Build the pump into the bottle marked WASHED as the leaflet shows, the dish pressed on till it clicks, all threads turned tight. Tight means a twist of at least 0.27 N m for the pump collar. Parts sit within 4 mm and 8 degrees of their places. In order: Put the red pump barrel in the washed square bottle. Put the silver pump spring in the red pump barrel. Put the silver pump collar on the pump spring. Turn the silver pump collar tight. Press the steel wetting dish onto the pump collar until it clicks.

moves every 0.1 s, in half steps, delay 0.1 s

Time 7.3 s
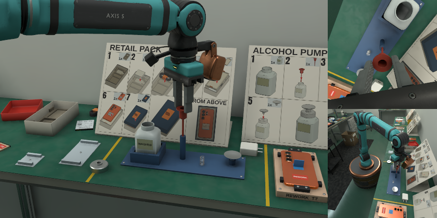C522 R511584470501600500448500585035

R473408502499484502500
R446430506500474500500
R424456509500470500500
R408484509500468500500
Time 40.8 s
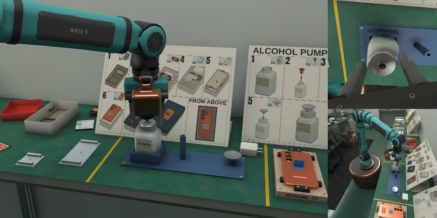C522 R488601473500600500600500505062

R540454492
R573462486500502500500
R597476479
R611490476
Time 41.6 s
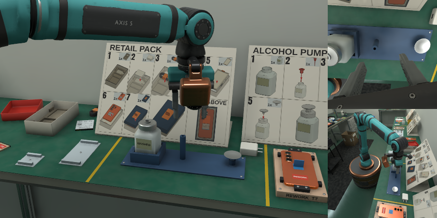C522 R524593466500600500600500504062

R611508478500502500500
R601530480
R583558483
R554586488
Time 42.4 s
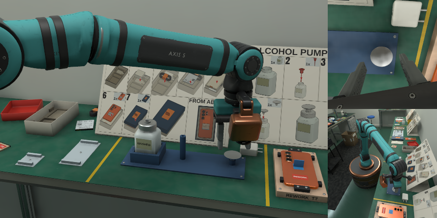C522 R544617462500600500600500502062

R496524500
hold
hold
hold
R498498500500500500460
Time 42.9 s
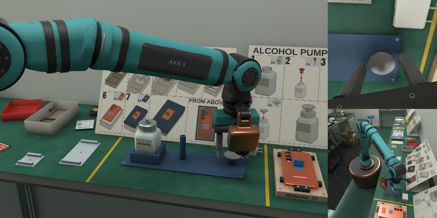C522 R544621461500600500600500502062

R498498500500500500460
R498496500500500500460
R498496500500500500490
R498478500500500500490
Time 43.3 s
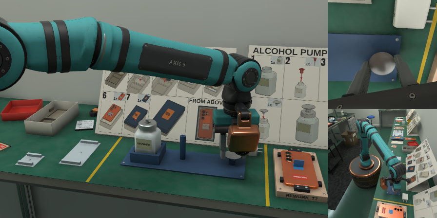C522 R544621461500600499600500502044

R498446500500500500490
R498408500
R498382500
R490372502
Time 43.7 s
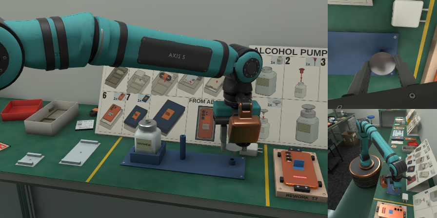C522 R544610461500600500600500502044

R476374505
R446392511
R414422518
R387454521
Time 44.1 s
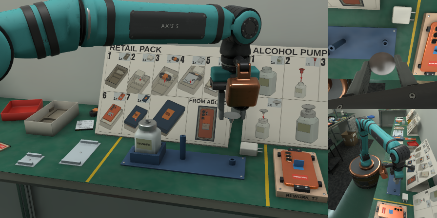C522 R538588463500600499600500502044

R373478525
R369492525
R369498525
R369500525
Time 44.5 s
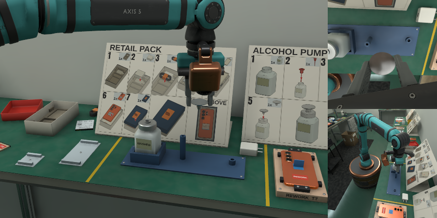C522 R515584467500600499600500502044

R371500525
R385506521
R410514516
R442516509
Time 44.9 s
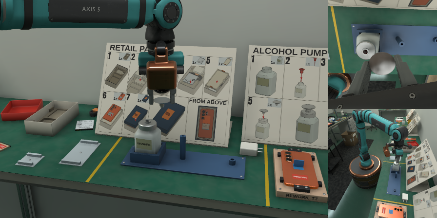C522 R493585472501600499600500502044

R472510503
hold
R498498500
hold
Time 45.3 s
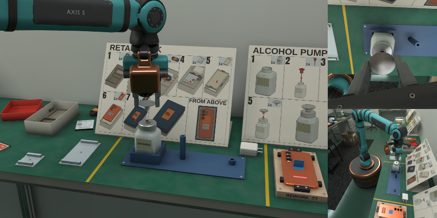C522 R488588473500600499600500502044

hold
R498518498
R498538498
R498548498
R498538498
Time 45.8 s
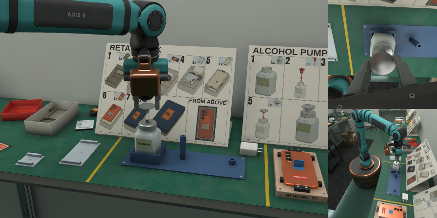C522 R488592473500600499600500502044

R498520498
hold
hold
hold
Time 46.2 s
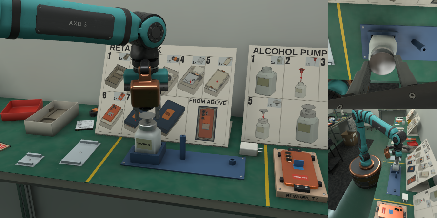C522 R488596473500600499600500502044

R500504500
R498510500
R498514500
R498518500
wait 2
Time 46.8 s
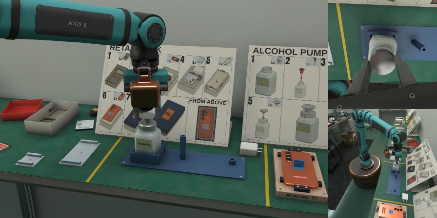C522 R488597473500600500600500502044

R498508500
R498500500
R498498500
hold
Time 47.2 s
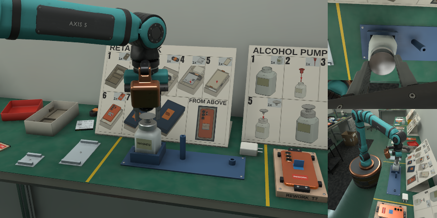C522 R488597473500600499600500502044

hold
R498498498502500500537
hold
hold
R498498500
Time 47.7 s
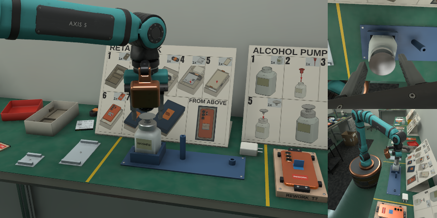C522 R488597473500600500600500502079

hold
hold
R498486498
R498466498
R498442498
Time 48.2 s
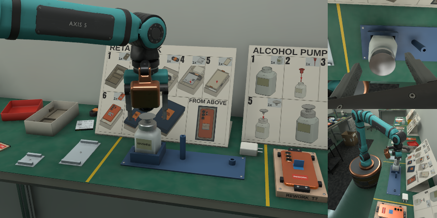C522 R488596473500600500600500502081

R498424500
R498418500
R498422500
R500442498
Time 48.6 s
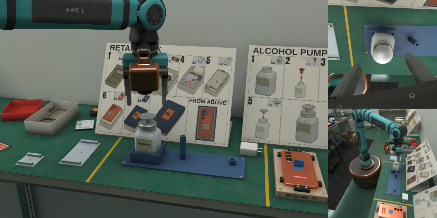C522 R487582473500600500600500502081

R500468498
hold
hold
hold
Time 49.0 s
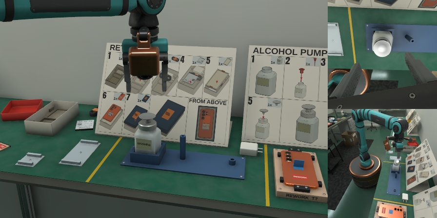C522 R488577473500600500600500502081

hold
hold
hold
hold
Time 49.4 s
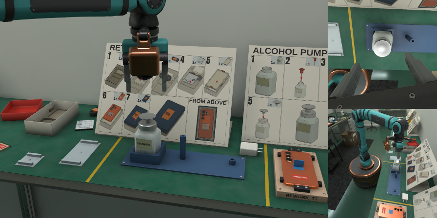C522 R488577473500600500600500502081

hold
hold
hold
hold
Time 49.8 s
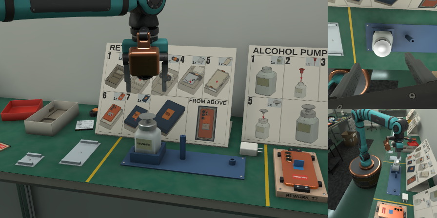C522 R488577473500600500600500502081

done
